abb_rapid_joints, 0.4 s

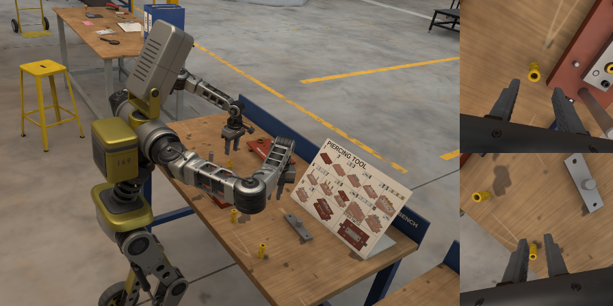R joints 117 77 -111 113 -82 93 -25, 375 -360 191, 0 0 -100, 87 -50 0, 22. L joints 101 18 -113 80 -76 73 -19, 499 75 111, 0 0 -100, -97 -23 0, 46. Torso joints 417. Base. Camera -464 -1156 1032, 53 68 -51, 82 -56 10
T_ROB_R: MoveAbsJ [116.9,77.3,-110.7,113.1,-82.4,93.0,-25.4], vmax, fine, tool0;
T_ROB_R: g_MoveTo 22.3;
T_ROB_L: MoveAbsJ [100.9,18.4,-112.6,80.1,-75.8,73.5,-19.0], vmax, fine, tool0;
T_ROB_L: g_MoveTo 46.4;
Set_torso [416.7];
Set_base [0.0,0.0,0.0];

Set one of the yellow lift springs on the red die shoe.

T_ROB_L: MoveAbsJ [98.3,17.6,-113.5,78.5,-77.6,71.2,-19.4], vmax, fine, tool0;
